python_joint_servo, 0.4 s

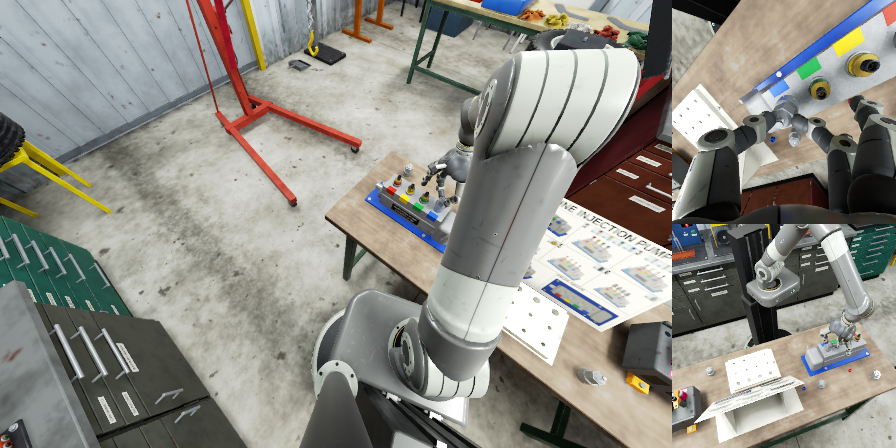R joints -19 29 -21 101 -16 73 -55, 559 -11 195, -18 -11 -98, 83 51 -21, 20, tips 0 -24 175, 30 94 176, 0 19 176, -30 94 176. Torso joints 818. Base. Camera 2 180 820, 46 17 -87, 35 -94 0
arm.servo_j([-0.328, 0.512, -0.373, 1.755, -0.279, 1.276, -0.965])
arm.gripper.move(0.020)
arm.move_thumb(0.000, -0.024, 0.175)
arm.move_index(0.030, 0.094, 0.176)
arm.move_middle(0.000, 0.019, 0.176)
arm.move_ring(-0.030, 0.094, 0.176)
torso.move(0.818)
base.move(0.000, 0.000, 0.000)

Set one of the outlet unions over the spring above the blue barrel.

arm.servo_j([-0.327, 0.516, -0.372, 1.757, -0.275, 1.268, -0.962])
arm.gripper.move(0.005)
arm.move_thumb(0.000, -0.016, 0.173)
arm.move_middle(0.000, 0.009, 0.173)
